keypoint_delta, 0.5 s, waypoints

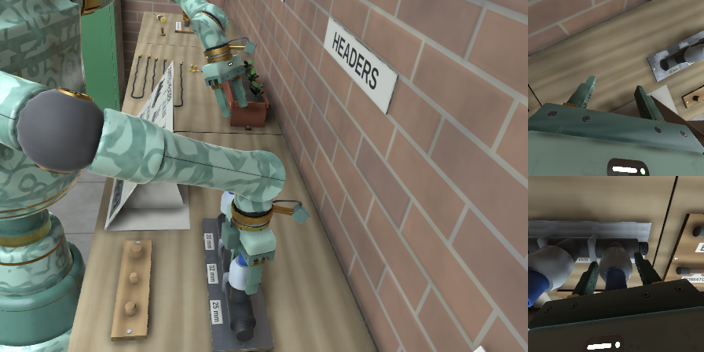R 35 572 565, 1 100 -2, 41 -2 -91, 63. L -19 459 1029, 38 90 -20, -47 0 -88, 70. Base. Camera 672, 7 54 84, 99 -12 0

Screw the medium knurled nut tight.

R501500500450499421548501579 L500500500 B500500500
